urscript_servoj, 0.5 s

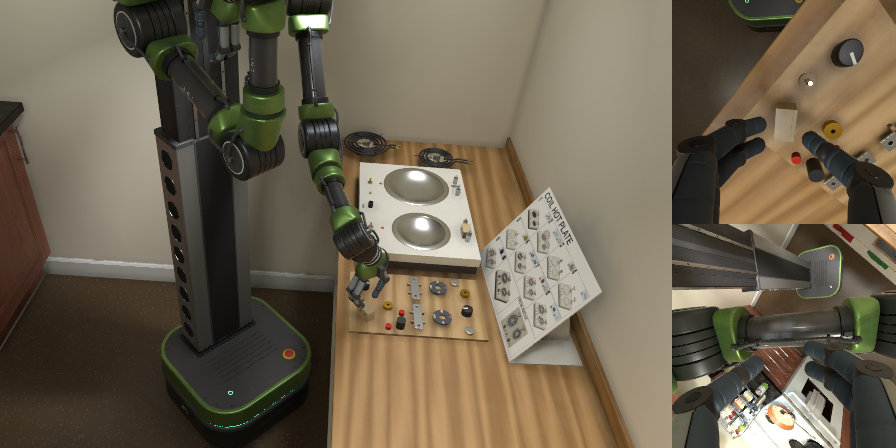R joints -1 61 119 -1 112 1, 304 -215 1597, -47 -1 -88, 88 0 -47, 40, tips 0 -29 145, 12 28 146, -12 28 146. L joints -27 24 59 -37 -96 -70, 561 49 937, 0 -1 -100, 14 99 -1, 35, tips 0 27 145, 12 -26 146, -12 -26 146. Torso joints 825. Base. Camera 1270 -823 2049, -55 57 -62, 68 73 6
servoj([-0.0218, 1.0707, 2.0701, -0.0145, 1.9599, 0.0105]) # right
rq_move(174) # right
set_thumb([0.000, -0.029, 0.145]) # right
set_index([0.012, 0.028, 0.146]) # right
set_middle([-0.012, 0.028, 0.146]) # right
servoj([-0.4719, 0.4252, 1.0273, -0.6469, -1.6788, -1.2289]) # left
rq_move(183) # left
set_thumb([0.000, 0.027, 0.145]) # left
set_index([0.012, -0.026, 0.146]) # left
set_middle([-0.012, -0.026, 0.146]) # left
set_torso([0.825])
set_base([0.000, 0.000, 0.0000])

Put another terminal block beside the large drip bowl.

servoj([-0.4661, 0.4452, 0.9603, -0.6359, -1.6457, -1.2018]) # left
rq_move(184) # left
set_thumb([0.000, 0.026, 0.145]) # left
set_index([0.012, -0.025, 0.146]) # left
